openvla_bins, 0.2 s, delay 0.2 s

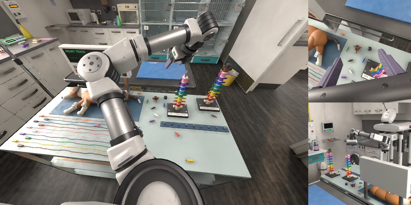R 105 -205 548, -28 18 94, 88 -34 33, 77. Base. Camera 607, 0 -69 -72

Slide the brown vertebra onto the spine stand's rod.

115 138 159 121 113 106 183 128 128 128
